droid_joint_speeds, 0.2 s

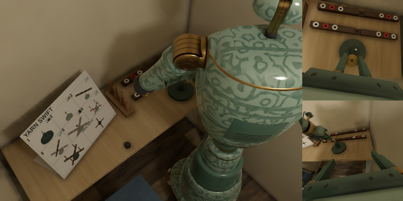R joints -29 9 -2 132 -146 72 -76, 290 -106 224, 50 71 -49, 82 -57 0, 110. L joints 12 36 -60 125 44 -129 -34, 297 204 149, 38 29 -88, 61 -79 0, 33. Torso joints 502. Base. Camera -690 325 1261, 60 4 -80, 7 -100 0

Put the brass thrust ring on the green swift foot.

[0.00, 0.00, 0.00, 0.00, 0.00, 0.00, 0.00, 0.00, 0.16, -0.01, -0.17, -0.20, -0.15, 0.36, -0.24, 0.79, 0.000, 0.000, 0.000, 0.00]
